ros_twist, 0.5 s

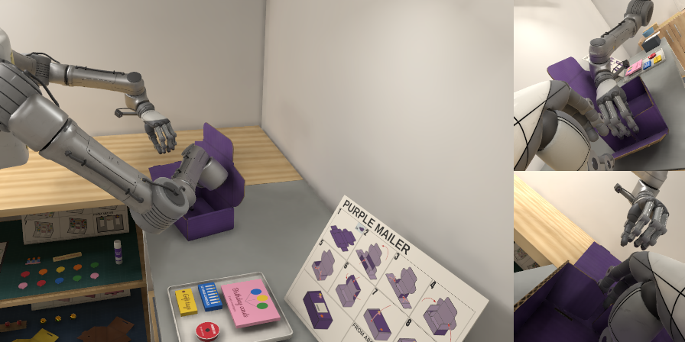R 581 108 41, -1 40 -92, -1 92 40, 74, tips 9 -10 133, 26 81 135, 4 79 134, -10 88 130. L 581 263 141, 9 -42 -90, -17 89 -43, 24, tips 16 -31 133, 24 -71 134, 6 -73 134, -11 -74 131. Base. Camera 4 -1250 817, 49 76 -43, 85 -52 3

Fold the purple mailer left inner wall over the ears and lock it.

right_twist: {linear: {x: 0.002, y: 0.002, z: -0.006}, angular: {x: -0.08, y: -0.01, z: 0.01}}
right_gripper: {position: 0.104}
right_thumb: {thumb_x: 0.000, thumb_y: 0.000, thumb_z: 0.000}
right_index: {index_x: -0.001, index_y: 0.044, index_z: 0.000}
right_middle: {middle_x: 0.004, middle_y: 0.047, middle_z: 0.001}
right_ring: {ring_x: -0.003, ring_y: 0.030, ring_z: 0.001}
left_twist: {linear: {x: -0.005, y: 0.043, z: -0.037}, angular: {x: -0.09, y: -0.01, z: -0.03}}
left_gripper: {position: 0.030}
left_thumb: {thumb_x: 0.002, thumb_y: -0.003, thumb_z: 0.001}
left_index: {index_x: 0.000, index_y: 0.001, index_z: 0.001}
left_middle: {middle_x: 0.002, middle_y: 0.001, middle_z: -0.001}
left_ring: {ring_x: 0.000, ring_y: 0.000, ring_z: 0.000}
cmd_vel: {linear: {x: 0.000, y: 0.000}, angular: {z: 0.000}}
